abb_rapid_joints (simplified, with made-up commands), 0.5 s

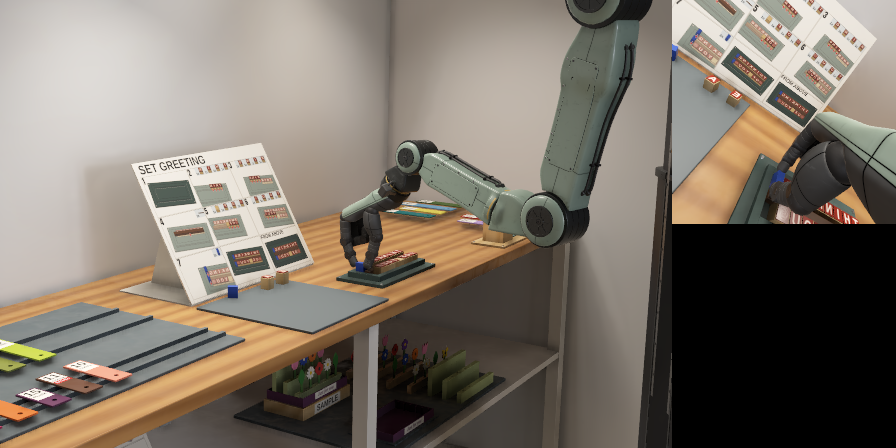R joints 47 6 103 5 -73 -7, 475 -365 895, 0 0 -100, 78 -63 0, 6, tips 20 39 149, 22 73 150, 8 54 78, -13 51 69. Torso joints 734. Base. Camera 586 1801 1419, -3 -98 -20, -100 2 1
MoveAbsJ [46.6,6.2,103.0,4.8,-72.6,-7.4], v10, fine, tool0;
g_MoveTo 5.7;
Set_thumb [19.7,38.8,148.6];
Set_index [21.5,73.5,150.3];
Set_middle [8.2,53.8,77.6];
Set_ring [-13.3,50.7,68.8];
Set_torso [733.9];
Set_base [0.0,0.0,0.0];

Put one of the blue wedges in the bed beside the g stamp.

MoveAbsJ [46.5,6.2,102.9,4.7,-72.3,-7.4], v10, fine, tool0;
g_MoveTo 9.6;
Set_thumb [19.5,35.5,148.8];
Set_index [20.9,76.8,150.4];
Set_middle [8.2,53.2,78.2];
Set_ring [-13.3,50.3,69.3];
Set_base [0.1,0.0,0.0];
